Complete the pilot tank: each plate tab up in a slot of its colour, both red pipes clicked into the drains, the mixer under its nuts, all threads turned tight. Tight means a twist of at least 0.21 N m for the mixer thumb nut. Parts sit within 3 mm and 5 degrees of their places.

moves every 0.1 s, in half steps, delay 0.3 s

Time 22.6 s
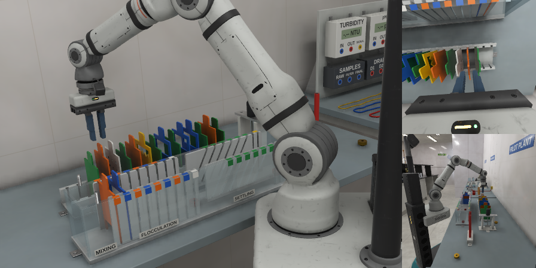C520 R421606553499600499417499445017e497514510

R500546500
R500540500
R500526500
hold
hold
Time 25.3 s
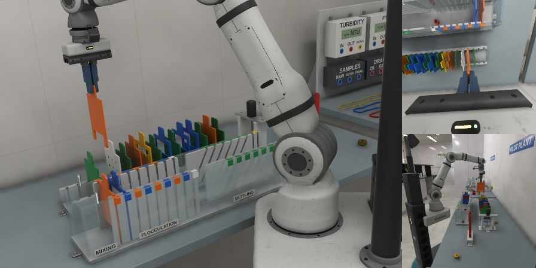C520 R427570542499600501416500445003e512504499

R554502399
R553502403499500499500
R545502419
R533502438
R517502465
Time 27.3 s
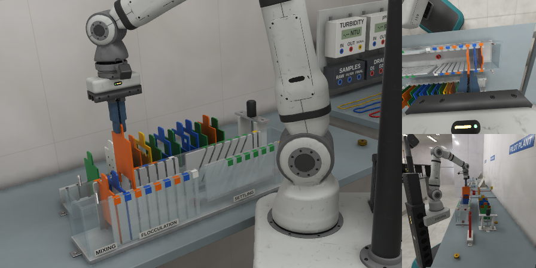C520 R447590506499600500416499445003e530497486

R500580500
R500556500
R500534500
R500514500
hold
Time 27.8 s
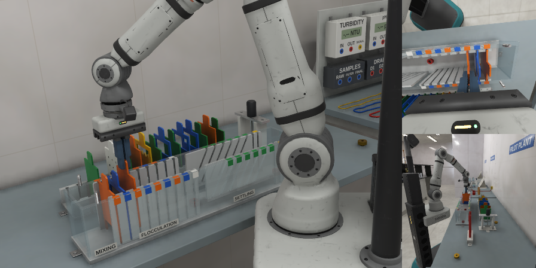C520 R446612506499600500416499445003e519500488

hold
R501504501500500500511
hold
hold
hold
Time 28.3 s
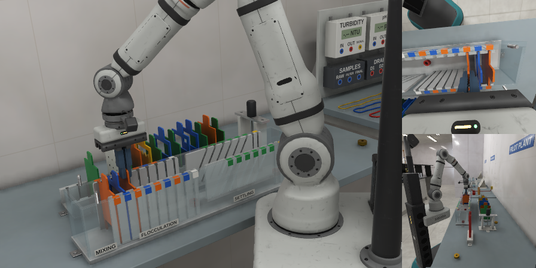C520 R446615506499600500416499445003e518500489

R500484500
R499460499
R503444516
R512446549
R519462583500500500503
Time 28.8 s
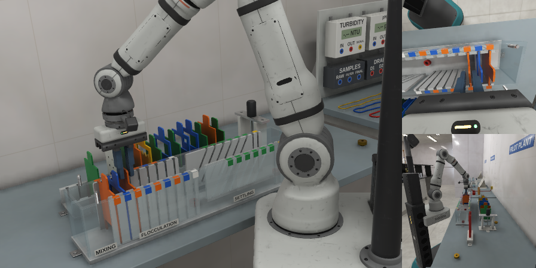C520 R446612506499600500416499445014e520500488

R520484603
R523498612
R523506614500500497500
R524506616
R524506616
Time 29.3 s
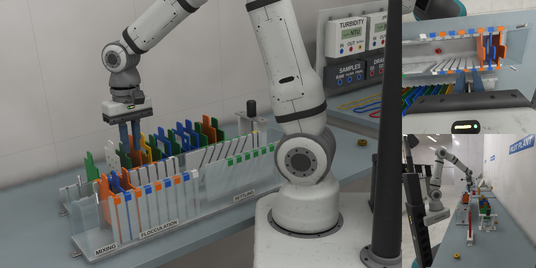C520 R451604526498600500416499445017e524499492

R524506616
R524506616
R521506616
R523506614
R522504604
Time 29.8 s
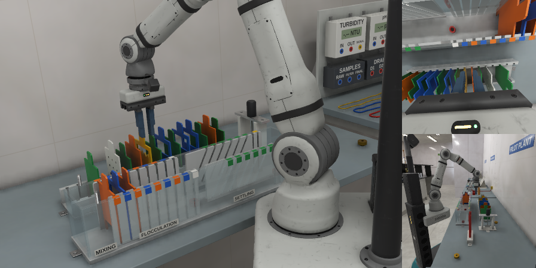C520 R457605555500600500416499445017e520502504

R518504586500500500500
R511502557
R506502527
R501500507501500499500
hold
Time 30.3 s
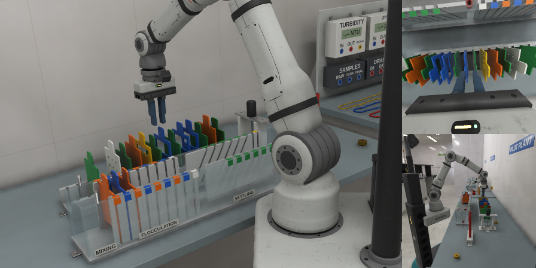C520 R462606578500600499416499445017e517507516

hold
R500518500501500501500
R501536499504500502500
R501546499
R499540499
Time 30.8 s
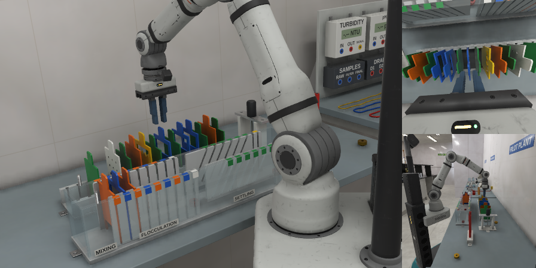C520 R462607579500600500417500445017e516507517

R500526500
hold
hold
R500498500500500500483
hold
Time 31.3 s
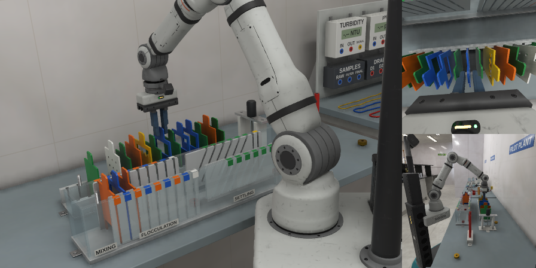C520 R462616579500600501417501445017e514509519

hold
hold
hold
hold
hold
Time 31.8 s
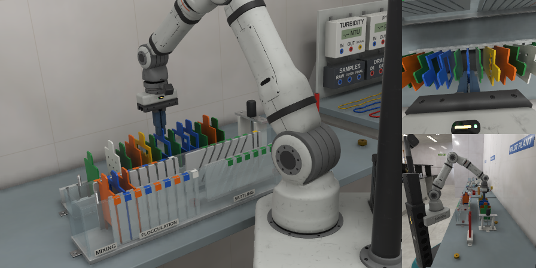C520 R462616579500600501417501445003e514509519

hold
R500470500
R501436499
R501402499
R500388500
R499382499
R499380496
R498382489
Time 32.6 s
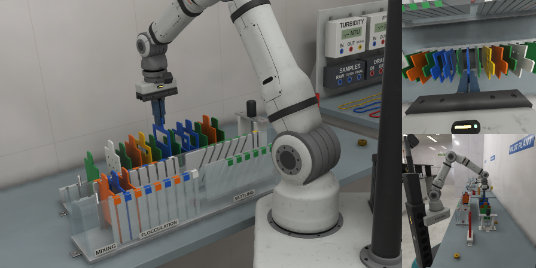C520 R462602579500600502417501445003e519505514

R497390476
R492424440
R486458407
R483486386
R483496383497500500500
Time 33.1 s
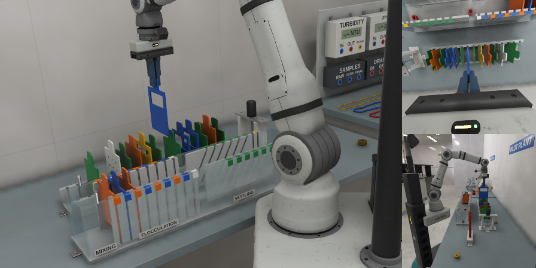C520 R461573575500600502416501445003e525501506

R483502383
R483504380
R483504380
R483504380
R482504382
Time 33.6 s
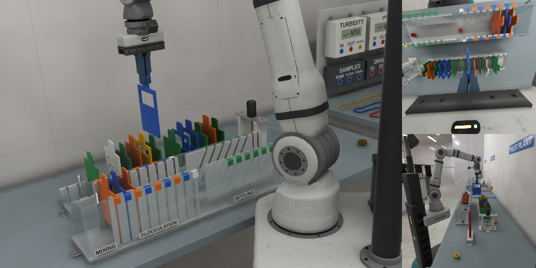C520 R457570547500600501416500445003e532497492

R482504384
R485502400
R488502424497500500500
R494502457
hold
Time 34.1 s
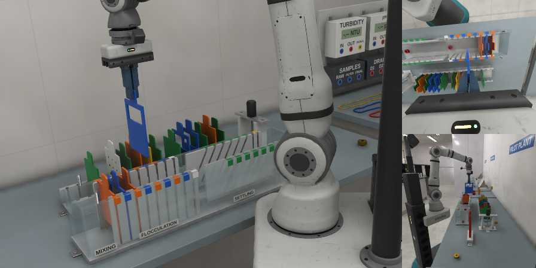C520 R453571517500600501416500445003e539496485

hold
hold
hold
R501530499
R504558499503500500500
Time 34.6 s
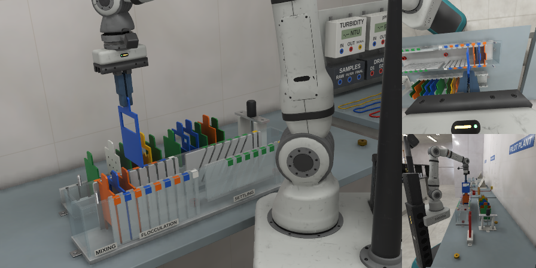C520 R452572510500600500416500445003e539496484

R503560500
R500542500501500501500
R500530500
R500532500
R500548500
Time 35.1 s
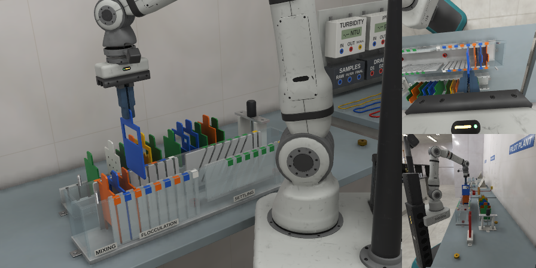C520 R452581510500600501416500445003e537496485

R501570501
R500590503
R499598501
R500592500
R500580500
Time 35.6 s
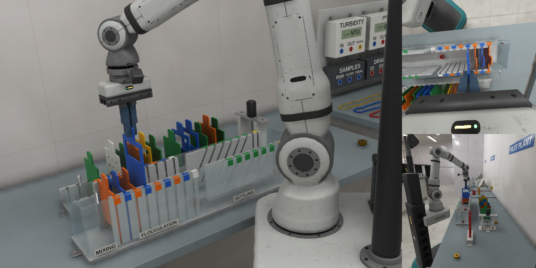C520 R452594510499600501416500445003e532497486

R501556501
R501536501
R501514501
hold
hold
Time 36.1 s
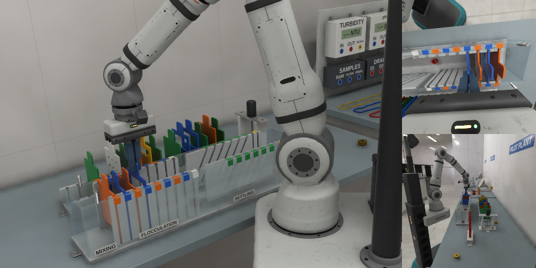C520 R452614510499600501416500445003e522499489

R500504500500500500511
hold
hold
hold
hold
hold
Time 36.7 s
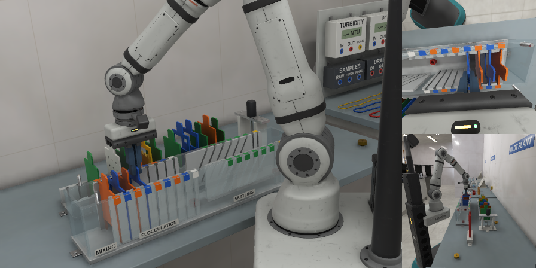C520 R452615510499600501416499445012e522499489

R500484500
R500460500
R498446515500500500503
R492446545500500500503
R486464574500500500503
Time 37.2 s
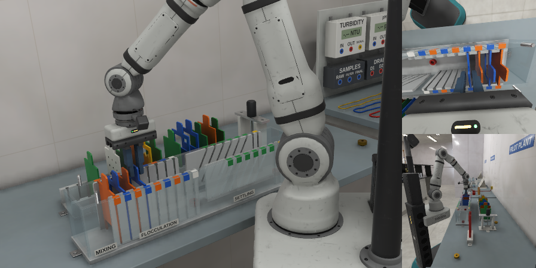C520 R452614510499600501416499445014e524499488

R483484594
R482502602500500497500
R481506607
R481506607
R479506605500500500500
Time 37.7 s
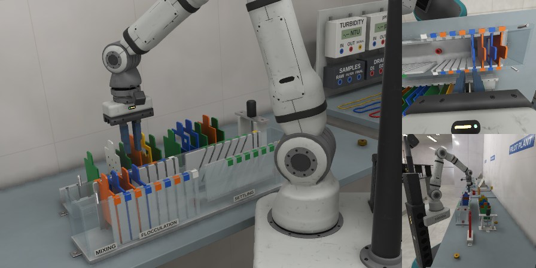C520 R449604525499600501416499445017e522500494

R479506605
R479506605
R483504594
R488504576
R491504549
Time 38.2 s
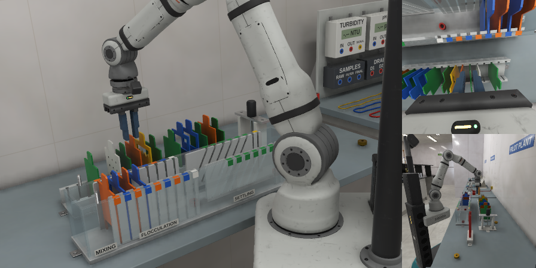C520 R444606552500600500417500445017e511506507

R496502522
hold
R501498499
R500498500500500500500
hold
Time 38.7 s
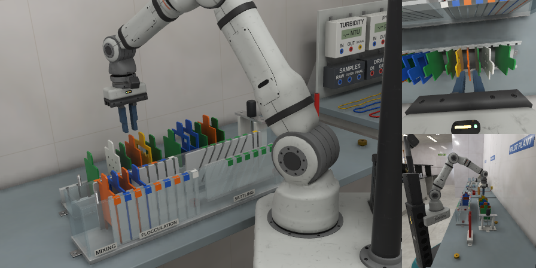C520 R442607566500600500416500445017e507510513

R500500500
R501504499
R501518499
R500534500501500501500
R500544500
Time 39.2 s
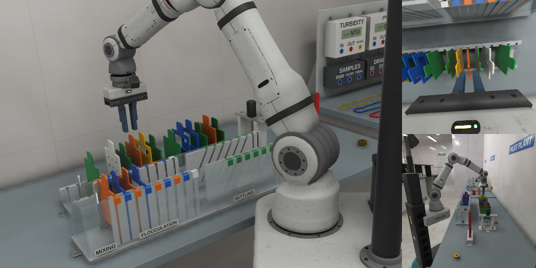C520 R442607566500600500416500445017e507510513

R500542500
R500526500
hold
hold
R500498500500500500483
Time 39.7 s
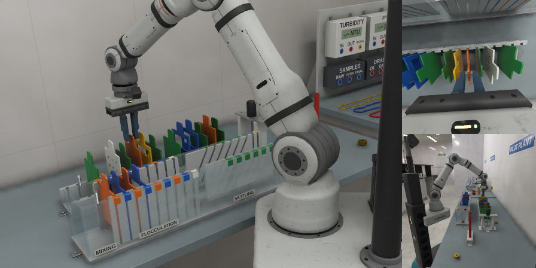C520 R442615566500600501417500445017e505512515

hold
hold
hold
hold
hold
hold
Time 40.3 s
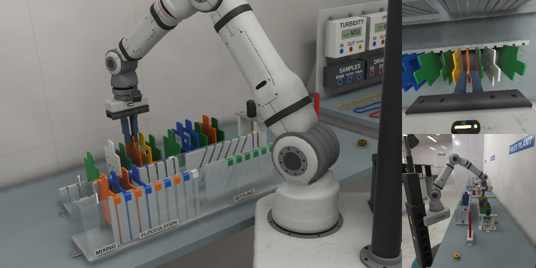C520 R442615566500600501417500445004e505512515

hold
R500472500
R500440500
R501406499
R501392499
R500384500
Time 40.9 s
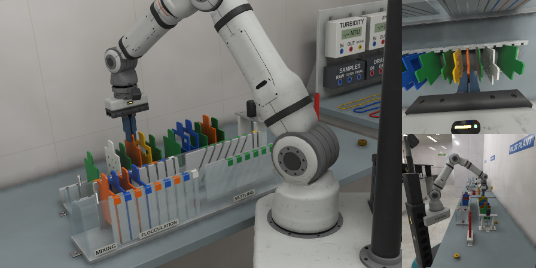C520 R442610566500600501417500445003e507510514

R499384499
R502384493
R505390482
R515418448
R524452416
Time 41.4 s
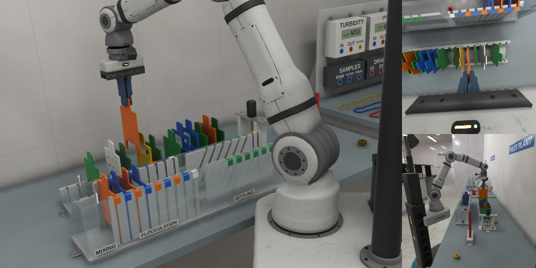C520 R442582565500600501416500445003e513506508

R532480395
R534494391
R532504390
R534504388499500499500
R534504388
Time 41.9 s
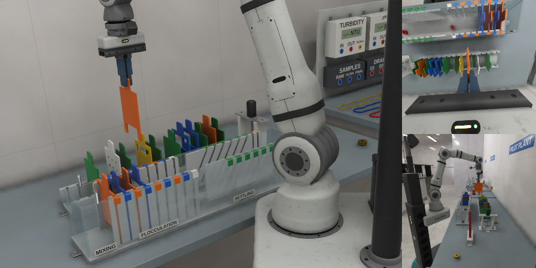C520 R448570545500600501416500445003e525499496

R532504393
R527504408497500500500
R522502429
R512500460
hold
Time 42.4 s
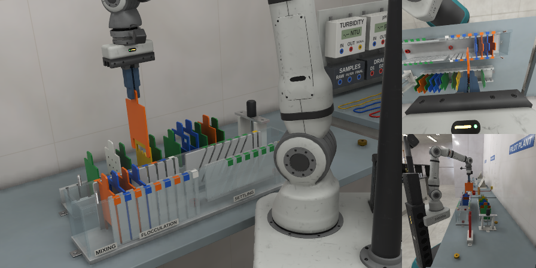C520 R456572518500600501416500445003e540496485

hold
hold
hold
R503530500
R503560500501500501500
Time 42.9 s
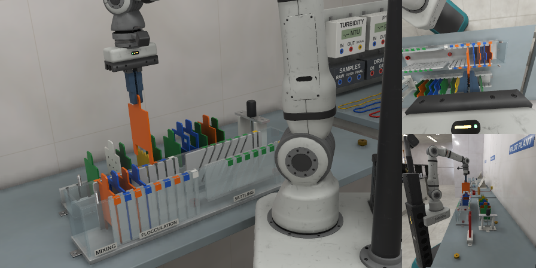C520 R457572513500600500416500445003e543496483

R503562500
R501540499501500501500
R501528499
R500532500
R499550501
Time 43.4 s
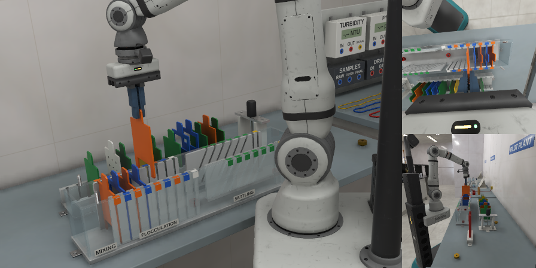C520 R457582513499600501416500445003e541496484

R500570503
R501590501
R500598500
R500592500
R500580500
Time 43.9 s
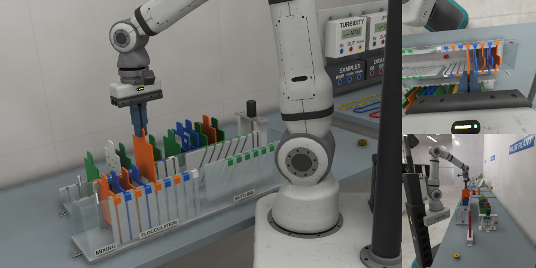C520 R457597514499600500416499445003e536496486

R501556501
R501536501
R501514501
hold
R501504501
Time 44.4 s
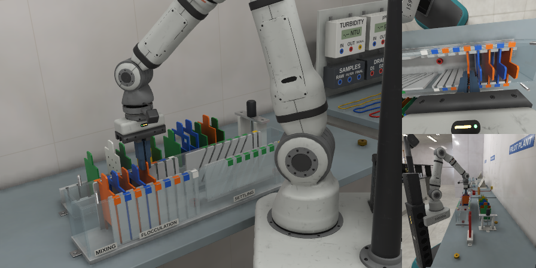C520 R457615513499600500417499445003e526498489

hold
hold
R501504501501500499511
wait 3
R500484500
R500462500
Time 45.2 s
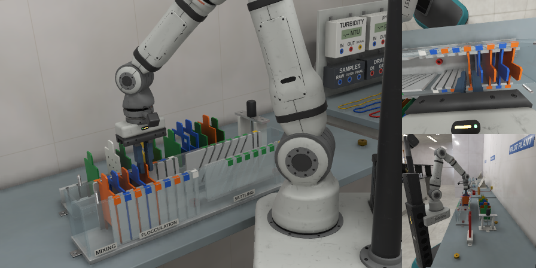C520 R457615514499600501416500445014e525498489

R505446517
R513446550
R520462585500500500503
R525484605
R527498613499500499500
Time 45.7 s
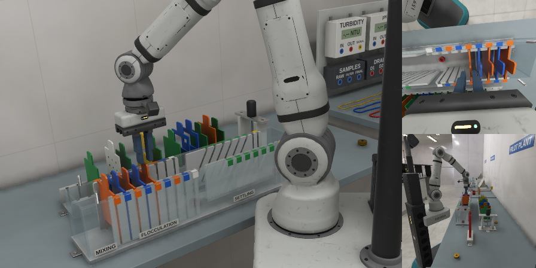C520 R458607518499600501417500445014e531497488

R527504616
R527506619
R527506619
R528504617
R528506617
